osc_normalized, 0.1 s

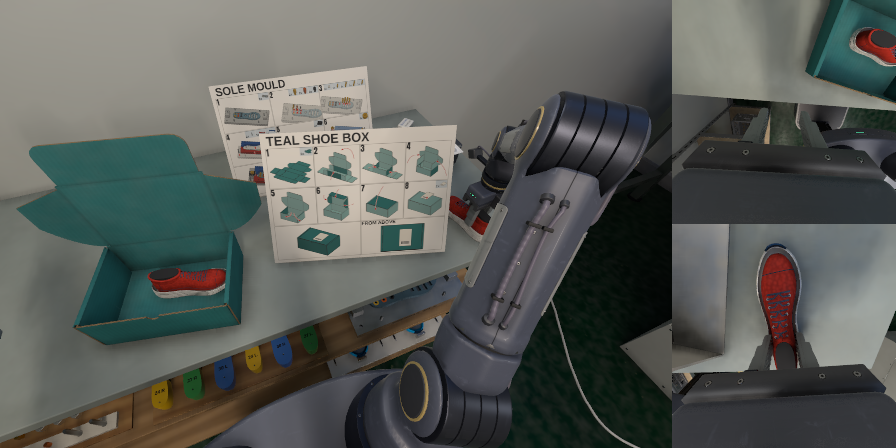R 383 -548 39, 0 0 -100, 6 -100 0, 32. L 354 391 211, 0 0 -100, -1 -100 0, 45. Base. Head -21 50. Camera 43 -28 630, 59 -23 -77, -36 -93 0

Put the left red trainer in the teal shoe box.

[0.000, -0.001, 0.002, 0.000, 0.000, 0.000, 0.61, 0.000, 0.000, 0.000, 0.000, 0.000, 0.000, 0.18, 0.000, 0.000, 0.000, 0.000, 0.000]
